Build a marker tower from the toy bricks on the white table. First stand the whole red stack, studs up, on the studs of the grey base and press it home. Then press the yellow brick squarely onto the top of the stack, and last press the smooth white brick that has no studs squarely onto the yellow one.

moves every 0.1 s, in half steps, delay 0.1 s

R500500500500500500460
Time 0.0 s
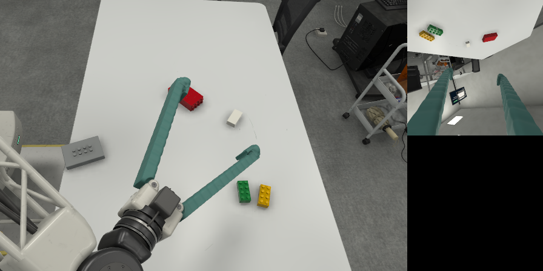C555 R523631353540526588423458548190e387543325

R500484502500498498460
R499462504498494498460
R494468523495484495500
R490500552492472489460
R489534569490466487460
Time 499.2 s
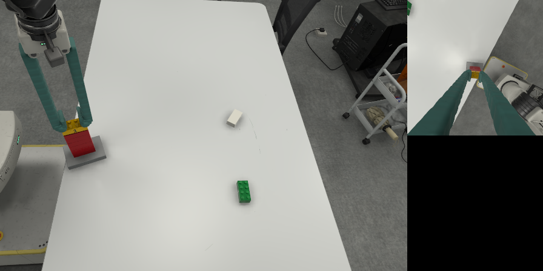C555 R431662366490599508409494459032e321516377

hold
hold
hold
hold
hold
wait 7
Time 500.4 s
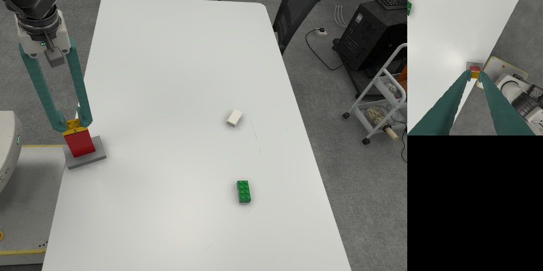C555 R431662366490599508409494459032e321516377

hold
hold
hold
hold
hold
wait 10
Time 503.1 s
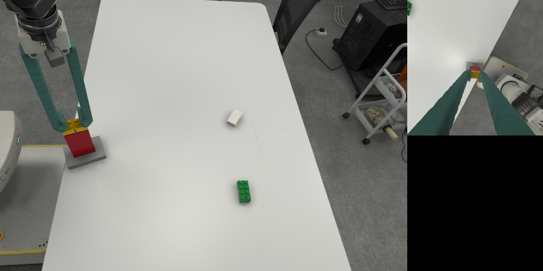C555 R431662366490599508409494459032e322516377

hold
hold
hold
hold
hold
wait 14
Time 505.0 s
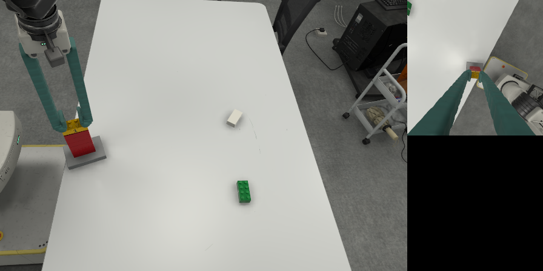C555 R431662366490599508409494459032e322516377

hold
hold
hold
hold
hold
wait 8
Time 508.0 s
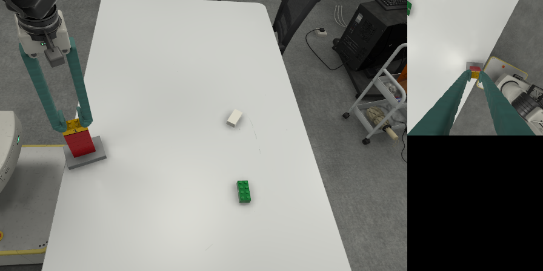C555 R431662366490599508409494459032e320516377

R494540501494502499500
R494540501493502497500
R494540501493500497500
R494538501495500497500
R494538501497502494500
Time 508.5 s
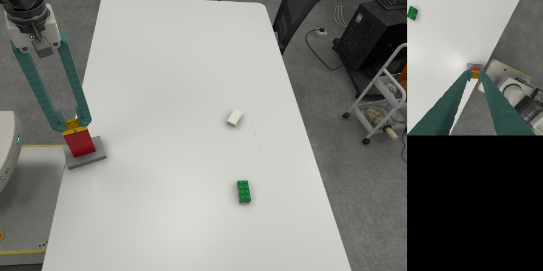C555 R430662367497600502409498459032e312516378

R494538501497502492500
hold
hold
R498540500
hold
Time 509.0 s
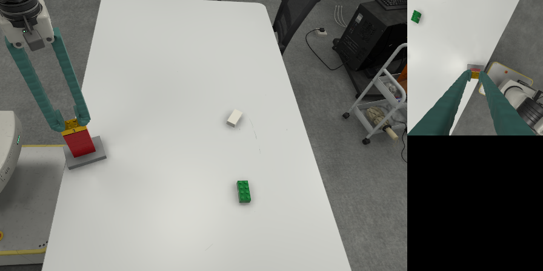C555 R429662367500600500409500459032e308516379

hold
hold
R498542500
hold
hold
hold
hold
hold
hold
R498544500
hold
hold
hold
hold
hold
R498546500
hold
R498548500
hold
hold
hold
hold
hold
hold
hold
R498550500
hold
hold
hold
hold
hold
hold
hold
hold
hold
hold
R498552500
hold
hold
hold
hold
hold
hold
R498554500
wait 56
R498556500499500496500
R496556501497500494500
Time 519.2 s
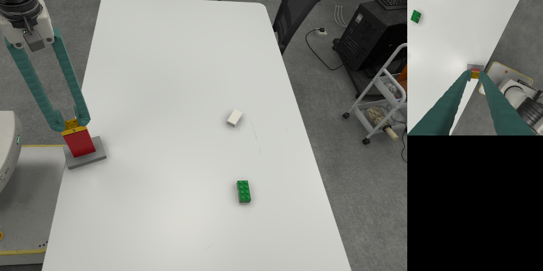C555 R429662367500600500409500459032e308516379

hold
R498556500499500496500
hold
hold
hold
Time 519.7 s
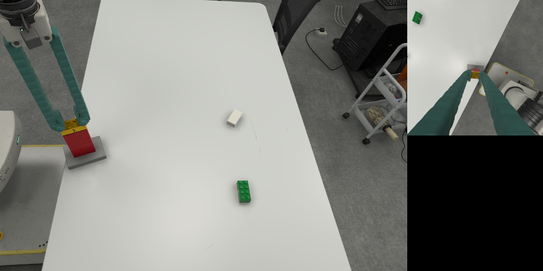C555 R429662367501600499409501459032e307516379

R496558501499500494500
R496558501499500492500
R502500500500500500500
hold
hold
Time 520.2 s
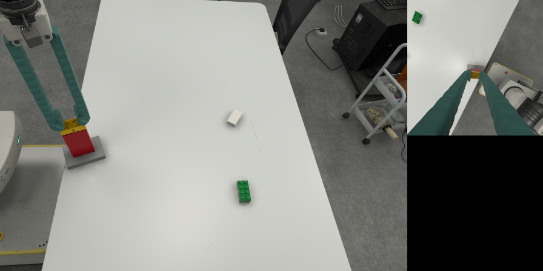C555 R430662367500600499409500459033e307517379

R498504500
hold
hold
R498500500
R498498500
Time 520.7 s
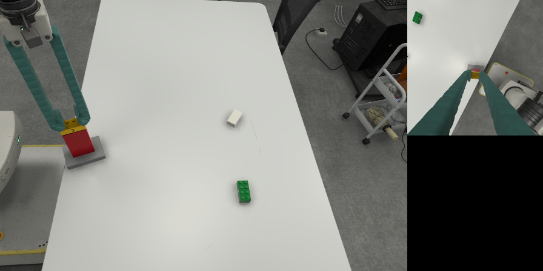C555 R429662367501600499409501459033e306516379

R494498501497500496500
R492500503495500493500
R490500504493498491500
R490502504493498491500
R494502501
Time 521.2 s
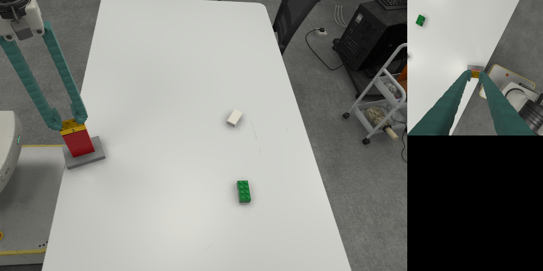C555 R427661368507600494409504458033e298516379

R496506501
R500510500500500498500
R498510500
R500514500499500496500
R500518500
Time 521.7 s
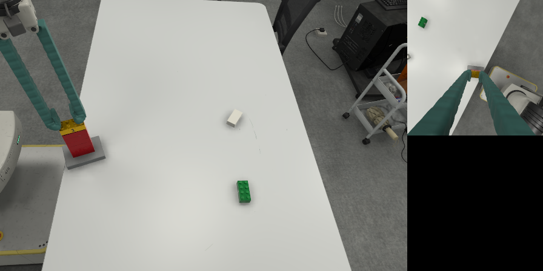C555 R427662368509599493409506458033e295517379

R500524500501500496500
R500528500
R500530500501500496500
hold
hold
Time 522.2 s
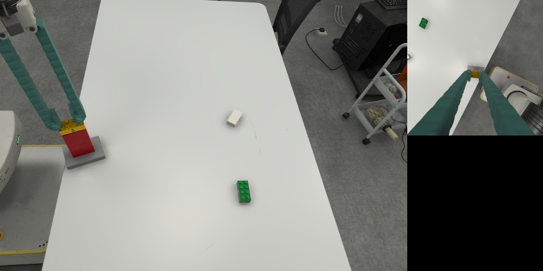C555 R426662368510599493409506458033e294517379

R502518500502500500500
R502508500502500502500
R502502500
R502498500502500500497
R504498499502500498508
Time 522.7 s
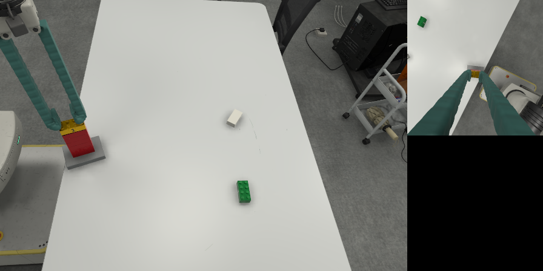C555 R427662368508599494409505458033e296517379

R508498499500500500500
R506502499
hold
R500508500500500498500
R500512500
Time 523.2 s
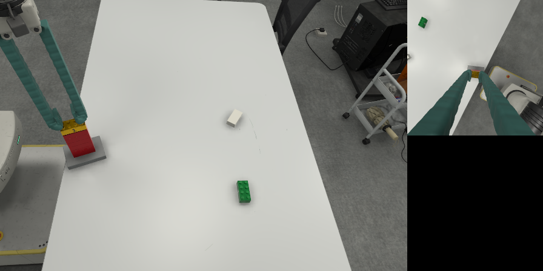C555 R428661367508599494409505458031e297517379

R500516500499500496500
R500522500
R500528500501500496500
R500532500
hold
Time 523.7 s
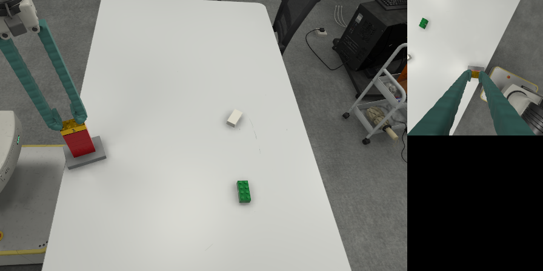C555 R427662367509599493409506458031e296516379

R500532500
hold
hold
R500536500501498494500
R500540500503498491500
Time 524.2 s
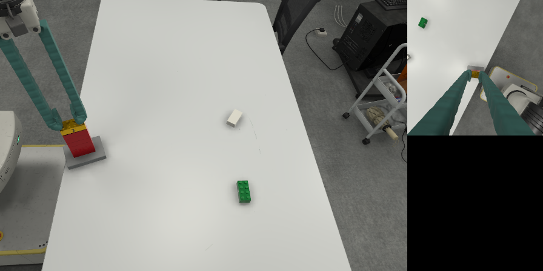C555 R427662368509599493409505458031e296516379

R500544500503500491500
R500546498503500491500
R500550500
R500552500503500491500
R500552500503500491500
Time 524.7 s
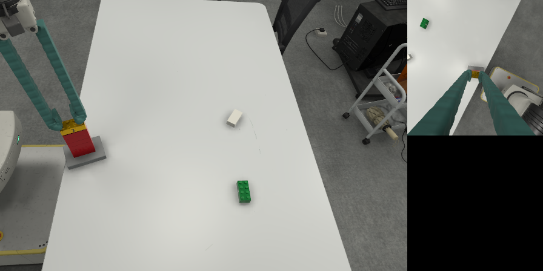C555 R427662367510599493409507458031e295517379

hold
hold
hold
hold
hold
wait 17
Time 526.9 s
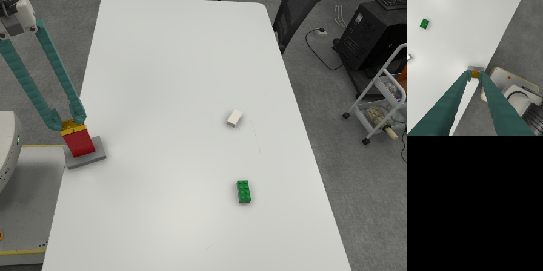C555 R427662367511599493409507458031e294517379

hold
hold
hold
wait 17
R500552498507500493500
R502554498510500496500
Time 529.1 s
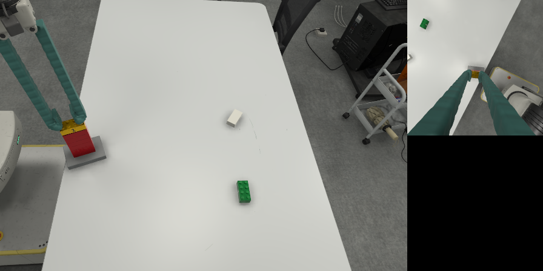C555 R427662367511599493409507458031e294517379

R502554498512500498500
R502554498512498498500
R502500500498500500500
hold
hold
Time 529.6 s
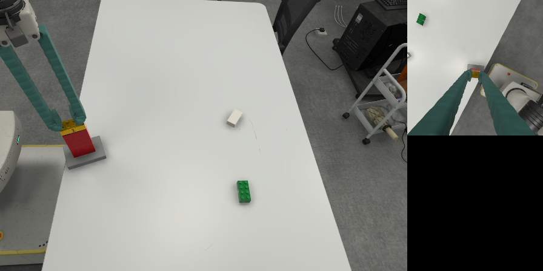C555 R428661367505600497409504458031e300517379

hold
R498504500501500496500
R500504498502500498500
R504502497506500501500
R507502495509500503500
